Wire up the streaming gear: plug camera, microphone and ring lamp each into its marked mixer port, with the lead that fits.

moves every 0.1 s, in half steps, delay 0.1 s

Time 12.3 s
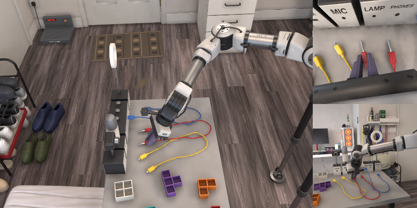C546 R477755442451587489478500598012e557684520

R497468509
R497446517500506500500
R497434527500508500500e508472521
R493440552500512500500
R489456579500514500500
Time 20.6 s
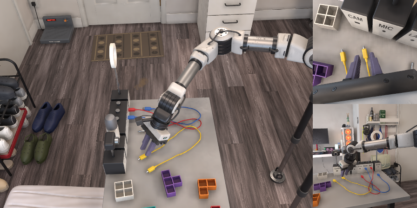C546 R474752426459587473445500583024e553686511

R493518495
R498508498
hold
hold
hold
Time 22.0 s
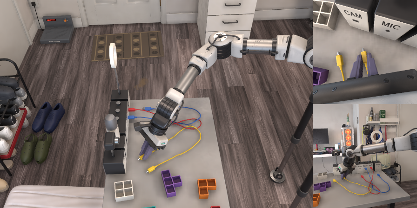C546 R473755425458587473445500583012e553688510

R496480511500512500500
R494470521500520500500
R491466532500526498500
R490470538500530498500
R491480542500534500500
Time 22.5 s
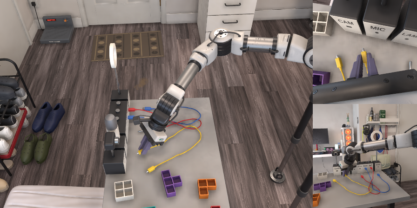C546 R471749430455587479459501591012e553683512

R491490544500536500500
R489494544500536500500
R491496540502536500500
R490496538502534500500
R490498534500524500500
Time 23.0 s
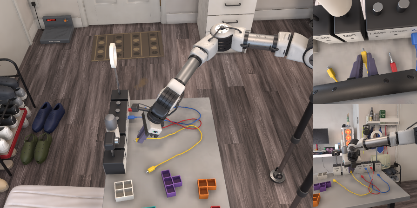C546 R469746440451587493487501599012e554680514

R485500533500514500500
R482504525
R482504513
R490504504
R496500501
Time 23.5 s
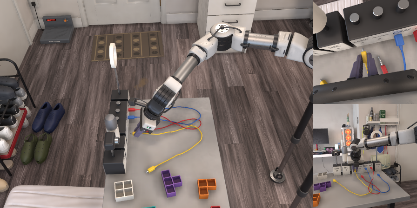C546 R465747447451587499499500600012e554680514

hold
hold
R498500500
R496498501
R494498499
R492498499
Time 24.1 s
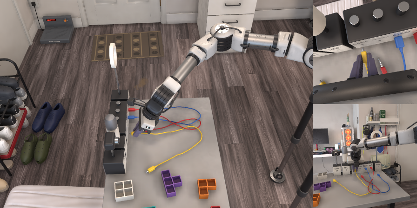C546 R464747447451587499499500600012e554680514

R492500499
R490500502
R492500499
R492500499
R490498500
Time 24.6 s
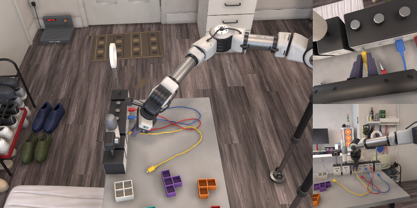C546 R462747447451587499499500600012e553681512

R488498500
R486498500
R486498500
R482498501
R480500499
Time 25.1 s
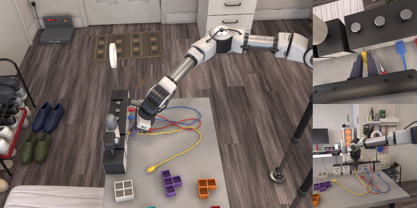C546 R461746447452588500499500600012e553681510

R482500501
R486498500
R486498500499500504500
hold
hold
R494500501
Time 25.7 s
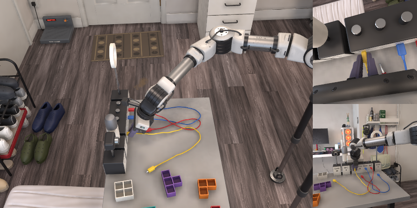C546 R460747447452588500499500600012e552681509

R502500500
hold
R502498500
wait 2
R502498500500500500515
R500498500
hold
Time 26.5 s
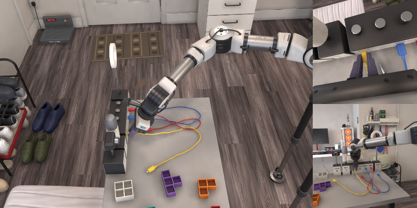C546 R460747447450587499499500600012e553681511

hold
hold
hold
hold
hold
R508486501
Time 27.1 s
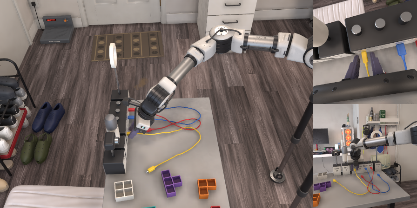C546 R460746447450587499499500600027e553681511

R519470503500500500513e503488520
R535458512500496500500
R550462520500488500500
R558474531500478500500
R563496536502472500500
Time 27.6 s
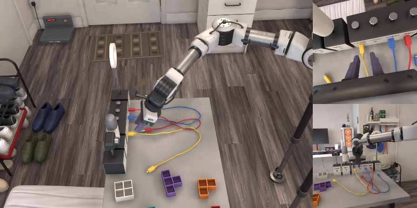C546 R470738451450587495491500600040e557676522

R559510538502480500500
R555518535500490500500
R541518525
R525514518
R514508508500500498500
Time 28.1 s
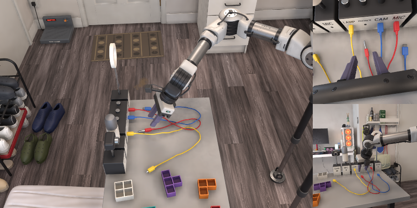C546 R481741459450586491481500598040e565676534

hold
R500500500
hold
R498502500500500500484
R492516499500502500500
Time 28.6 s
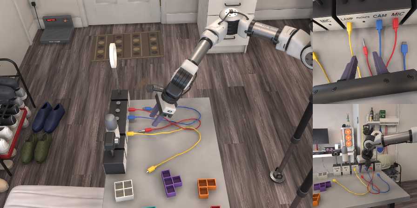C546 R482742459451587491481500598040e565676536

R486532498
R479548497500502500500
R477554496
R481546495
R487532498
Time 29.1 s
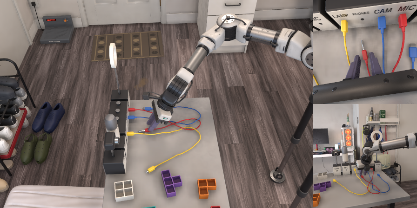C546 R478752459451587491483500598024e563681532

R494516499e497516494
R498508500e500514498
hold
hold
hold
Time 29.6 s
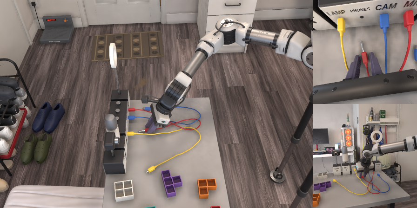C546 R477755458451587491483500598024e563685531

R500502500500502500476
hold
R500502500500500500500
hold
hold
hold
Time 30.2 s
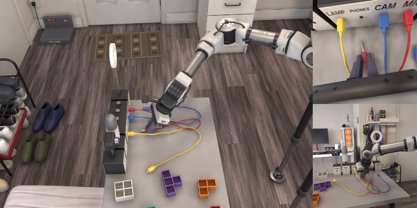C546 R477755459451587492483500599012e563685531

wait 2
R499484496
R499466492500502500500
R495444485500506500500
R496436474500508500500
R491442449500510500500
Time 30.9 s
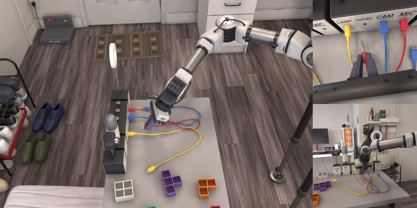C546 R476747456451587493486500599012e562681530

R486462421500514500500
R484484407500516500500
R484502407500516500500
R481518428500510500500
R481530450
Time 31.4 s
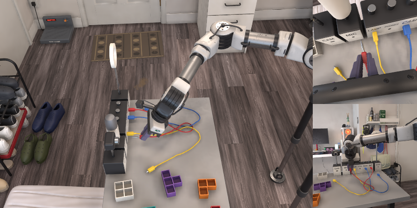C546 R472742434450587499499500600012e552678508

R484530476
R488524492
R494514499
hold
hold
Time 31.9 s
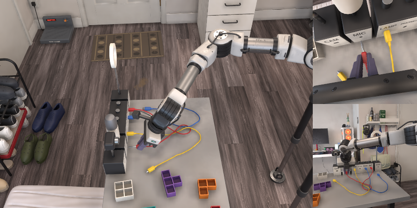C546 R470747431450587499499500600012e551681504

hold
R498498500
R496498501
R494496501
R492498501
R492498499
R492500499
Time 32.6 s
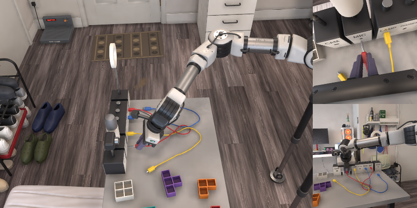C546 R468746431450587499499500600012e551681503

R492500499
R490500500
R490500500
R488500500
R488500500
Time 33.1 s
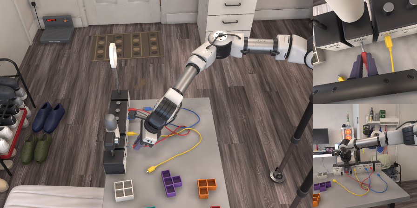C546 R466747431450587499499500600012e550681502

R490498500
R490498500
R486498500
R484500499
R486500498
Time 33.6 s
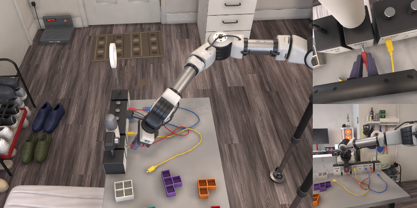C546 R464747431451587499499500600012e550681500

R488498500
R484500501
R480500499
R478500500499500504500
R478500500
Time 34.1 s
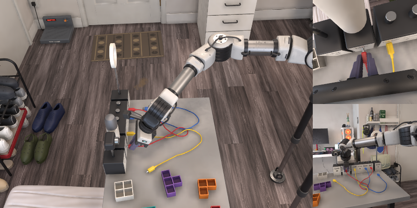C546 R462746431452588500499500600012e550682498

R480500499
R484498501
hold
hold
R494500501
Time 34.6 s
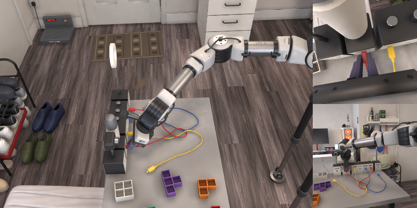C546 R460747431451587499499500600012e549682497

R502500500
R504500499
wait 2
R502498500500500500515
R500498500
hold
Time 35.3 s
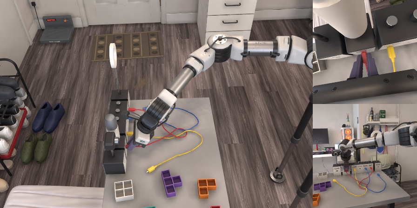C546 R460747431450587499499500600012e550682498

hold
hold
hold
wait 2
R508484501
R517468505500500500513e504486522
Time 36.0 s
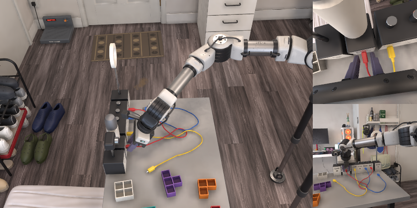C546 R460746431450587499499500600027e550681498

R527458526e508482543
R533462551
R533472575
R532492594502502498500
R532500602
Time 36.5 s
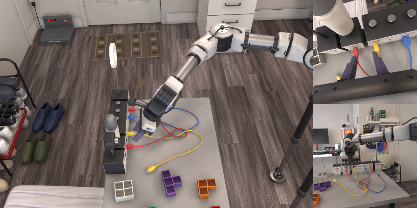C546 R468738443450586499499500600040e555676516

R532502602
R532502602500502500500
R530502602
R530504600e554502576
R529506596500502498500e555508570
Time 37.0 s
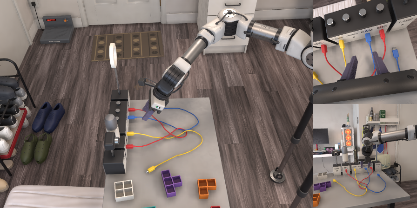C546 R476738470450586501501500600040e567674538

R527512585e548508557
R522516569
R514516548
R507510531
R505506515
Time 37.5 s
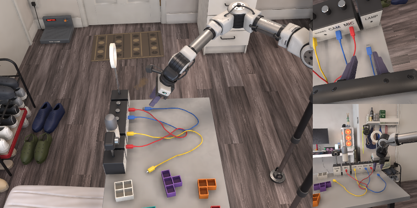C546 R481741487450587501502500600040e576676548

hold
hold
hold
R492516499500502502488
R486534500
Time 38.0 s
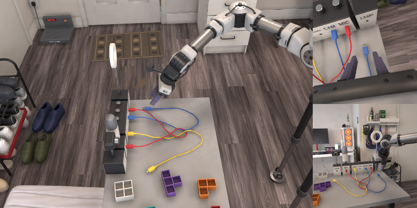C546 R481742489450587501502500600040e577676549

R480550499
R476552502
R480544501
R486532500
R494518499
